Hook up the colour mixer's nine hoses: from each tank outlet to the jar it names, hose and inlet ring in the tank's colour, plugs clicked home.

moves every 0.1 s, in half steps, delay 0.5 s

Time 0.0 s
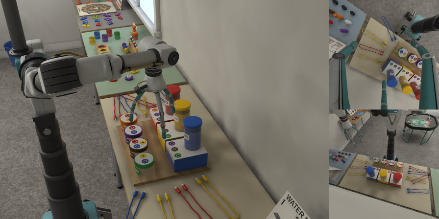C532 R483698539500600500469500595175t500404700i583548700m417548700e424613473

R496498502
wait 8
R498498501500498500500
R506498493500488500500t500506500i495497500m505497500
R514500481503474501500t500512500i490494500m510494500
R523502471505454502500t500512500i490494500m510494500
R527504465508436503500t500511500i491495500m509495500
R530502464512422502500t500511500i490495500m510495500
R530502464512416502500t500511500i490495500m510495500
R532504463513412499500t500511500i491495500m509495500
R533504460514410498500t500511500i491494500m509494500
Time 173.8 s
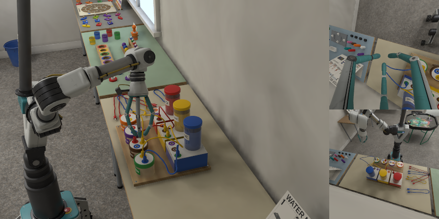C532 R466715543501590456499544590027t500480699i517510699m483510699e398651516

R494494507 B513546520
B515552523
B516557526
B517562528
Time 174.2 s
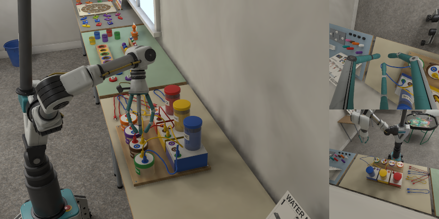C532 R467715551502590457497543590027t500480699i517510699m482510699e399651523

B517565529
B518568530
B518570531
B519570531
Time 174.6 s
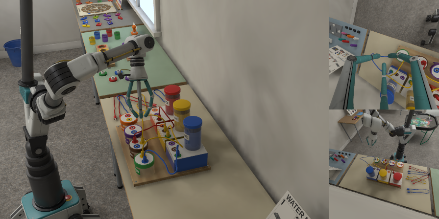C532 R466715579504590456492544589027t500480699i517510699m482510699e400650548

B519569531
B518567530
B517565529
B516561527
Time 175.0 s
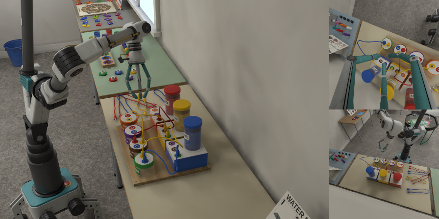C532 R462714619508590457484544588027t500480699i517510699m482510699e399650582

B515556525
B514551523
B513544520
B511537516
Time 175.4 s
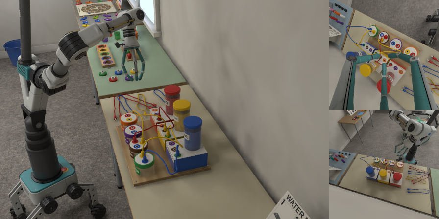C532 R454714662512590458476544587027t500480699i517510699m482510699e395651618

B508530513
B506522510
B504514507
hold
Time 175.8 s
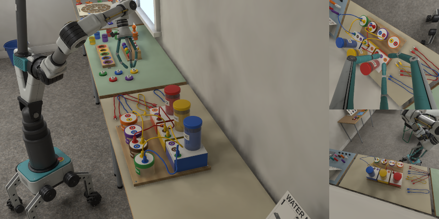C532 R444714696515590459470544584027t500480699i517510699m482510699e389651648

hold
hold
hold
hold
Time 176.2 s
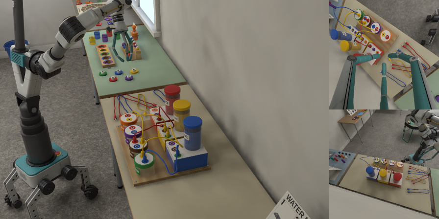C532 R438714715517590459466544583027t500480699i517510699m482510699e385652664

hold
hold
hold
hold
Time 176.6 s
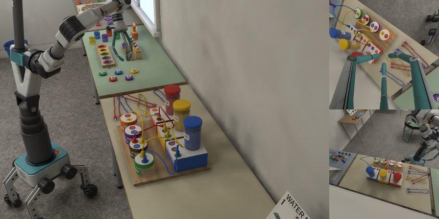C532 R438715716517590460466544583027t500480699i517510699m482510699e384652665

hold
R496518500
R496542500
R496572502
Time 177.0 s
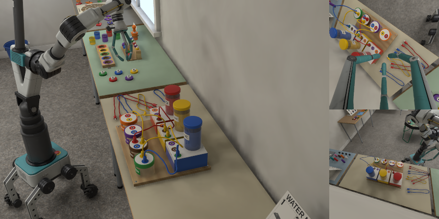C532 R437715716517590460466544583027t500480699i517510699m482510699e384651666

R498594501
R496614502
R496626502
R496632502e549550497
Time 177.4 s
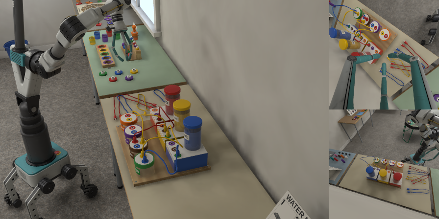C532 R437716717517590460466544583027t500480699i517510699m482510699e384651666

R496634502
R494634500
R494634500
R494632502
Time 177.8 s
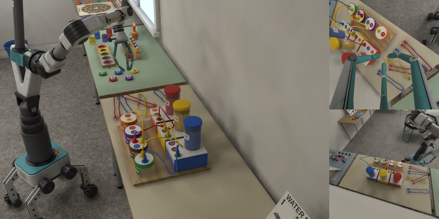C532 R437733717517590459466544583027t500480699i517510699m482510699e388655665

R496632502
R496624502
R496612500
R496594500
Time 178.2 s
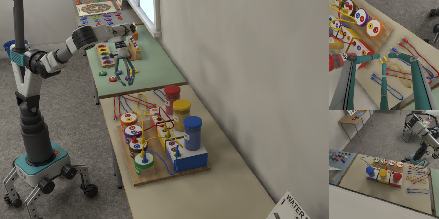C532 R437757717517590459466544583027t500480699i517510699m482510699e396663666

R496576502
R496554502
R496536502
R498520501
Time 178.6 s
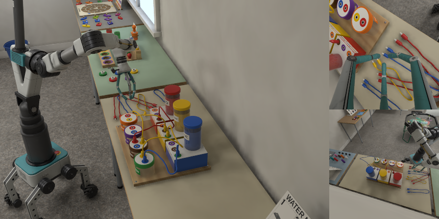C532 R437779717517590459466544583027t500480699i517510699m482510699e404670670

hold
hold
hold
hold
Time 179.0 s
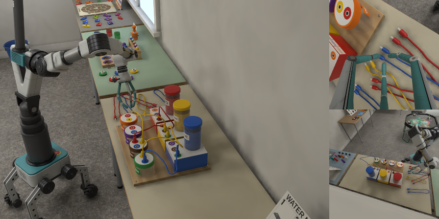C532 R437792717517590459466544583027t500480699i517510699m482510699e410675675

R489514483
R480528467500498500500
R480538467
R488534481
R495526493
R499518498
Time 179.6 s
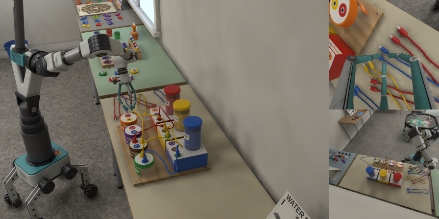C532 R437794717517590460466544583027t500480699i517510699m482510699e411676676

R499510498
R500504496
R502504490
R504504488t500502501i499499500m501500500
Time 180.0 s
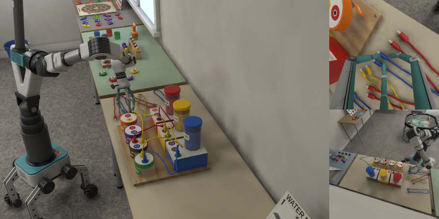C532 R434800713517590460465544583027t500480699i517510699m482510699e411679673

R503504486496500500500t500503500i496497499m505498499
R502506488490500496500t500506498i491495497m509495497
R501506491484500494500t500506498
R500506494482500492500
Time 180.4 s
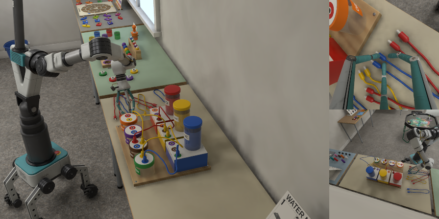C532 R435802713518590459465544583028t500479699i517510699m482510699e412680674

R498504494482500492500i498498500
R498504494484500494500t500503500i497497499m505496498
R498502496490500496500t500504499i495496498m506496498
Rt500505499i493496497m508495497
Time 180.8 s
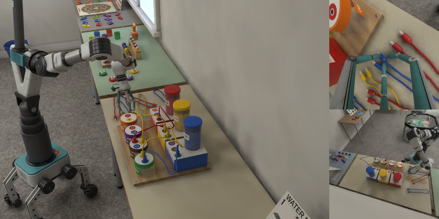C532 R436802710518588457465547581020t500481698i513508698m487508698e412680675

Rt500508498i490495497m510494497
Rt500509498i489494496m511493496
Rt500509498i488493496m513492496
Rt500509498i487493495m513492495
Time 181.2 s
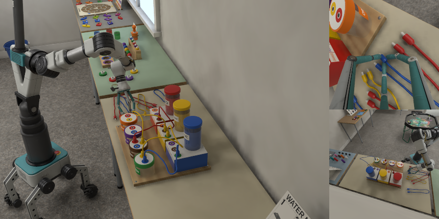C532 R436803709522582448468557576016t500483698i511507698m488507698e415678685

hold
hold
R499478498t500513496i482491493m518489492
R501450497t500515495i481490492m519488491
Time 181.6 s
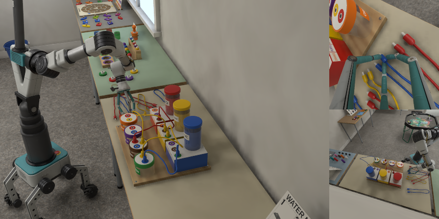C532 R436803709523581446468559575015t500484697i511506697m489507698e415678687

R503412497t500515495i480489491m521487490
R506384498504500498500t500516495i479489491m522487490
R512362497510500498500t500517494i477488489m523486489
R519350494516500498500i476488489m525485488
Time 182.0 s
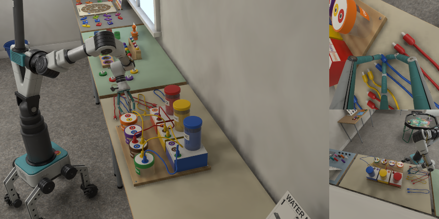C532 R436803709523581446468559575014t500484698i511506697m489507698e415678687

R521350489524500496500t500518493i475487488m526485487e413464389
R525354487531500496500t500519493i473486487m527484486e408478384
R527358487539500495500t500520492i472485486m528483485e406498383
R529360486543500493500t500520492i471485485m529482485
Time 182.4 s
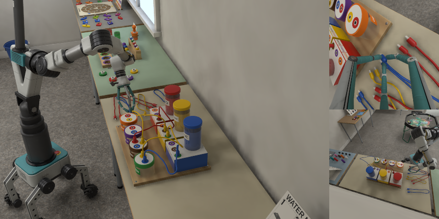C532 R437791709523581447468558575013t500485697i510506697m489506698e410672681

R531362485547500493500
R532360484549500493500
R534358484553502493500
R536354483555504492500
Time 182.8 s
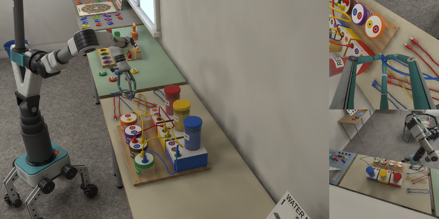C532 R441767708525587458469548582012t500486697i510506697m490507698e396665662

R537352480560504492500
R537352480562504494500
R536352478568504496500
R535352481572504496500t500520493m530483485e509568470
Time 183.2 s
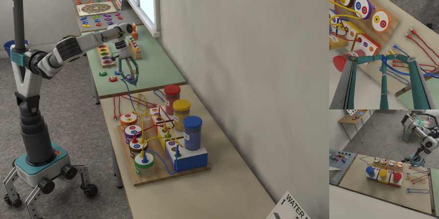C532 R447744707528595483470525592012t500486697i510506697m490506697e380669643

R528356484573506498500e517568478
R520364490569508499500e522562484
R508394503555508503500e517538493
R496426517536508504500i470486486e513520499
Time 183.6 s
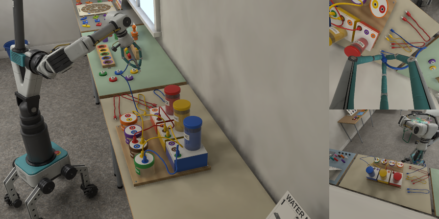C532 R454719706531594516472493596012t500486697i510506697m490506697e372677632

R487460525520510507500t500522491i471483485
R483476527512510508500
R480488526508512510500
R480494524506510508500
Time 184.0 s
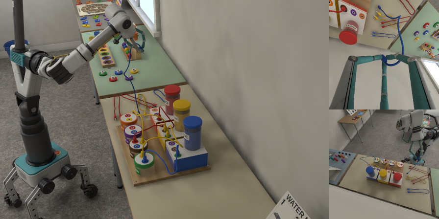C532 R460694706533579552475454585012t500486697i510506697m490507697e374687628

R481498523506510508500
R481498521506510508500
R480500519506510510500
R480500519505510511500
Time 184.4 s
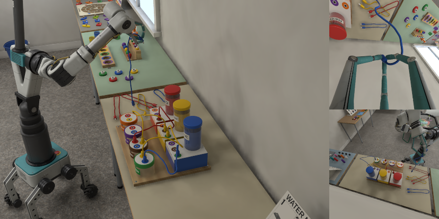C532 R459684710533570563482439577012t500487697i510505697m490507697e374688628

R481506521505510511500
R480512519505510511500
R479530513505512511500
R480550500504512509500
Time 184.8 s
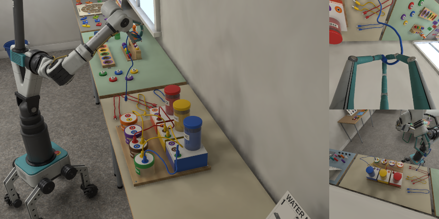C532 R457683714534569564490435576012t500487697i510505697m490507697e373687628

R482574466502510510500
R483590429500510511500
R483594397501508513500
R480588378500510511500e429556460
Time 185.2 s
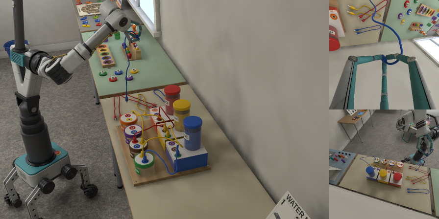C532 R454685717533570563499433574012t500487697i510505697m490507697e371686627

R478578370498508512500e430552466
R476570365498508510500e433544474
R477562362498508510500e437536479
R476558360498508510500e443530483
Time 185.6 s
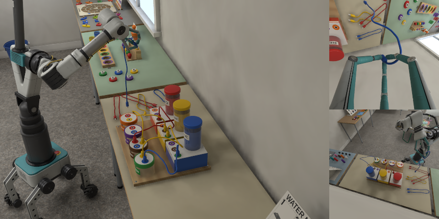C532 R451696713533571562508432573012t500487697i510505697m490507697e365691623

R477554358496508510500e452524488
R477554356496508510500e462520492
R479552357496510512500e472518494
R479552357498510512500
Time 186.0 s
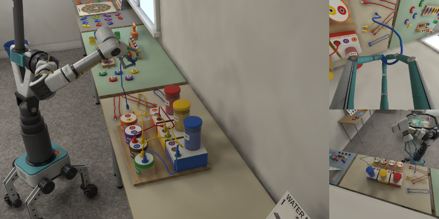C532 R448711691532573561516432572012t500487697i510505697m490507697e352701616

R482556358496510512500
R485562361496510510500
R490572368494510511500
R496584376493508509500
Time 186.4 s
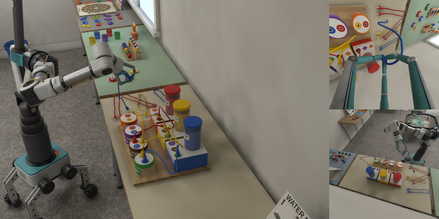C532 R445721667530575559523434572012t500487697i510505697m490507697e342705613

R507598391491506510500
R520610407490502508500
R533610423
R540604436494500502500
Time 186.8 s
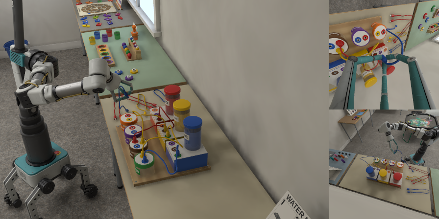C532 R442731642528577557532437571012t500487697i510505697m490507697e338708613

R541584448
R539564458496502500500
R532542467
R523526477
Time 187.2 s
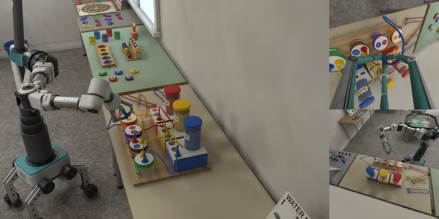C532 R443748622526581553538441572012t500487697i510505697m490507697e341710613

R514512486
R508504492
hold
hold
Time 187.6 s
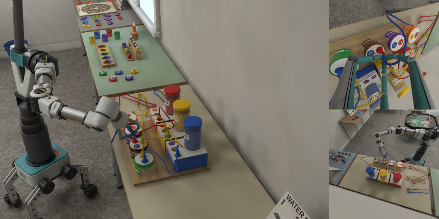C532 R450764611525582552538443573012t500487697i510505697m490507697e351715614

hold
hold
R496498502498500501500
R497502503493500505500
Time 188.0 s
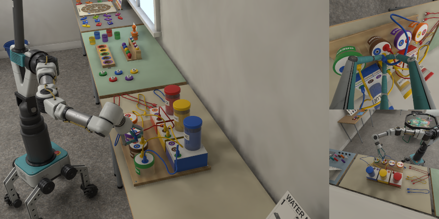C532 R454768608525583551539444573012t500487697i510505697m490507697e356716615

R500504504486500508500
R500506506482500510500
R500506506482500510500
R498508505
R499510503
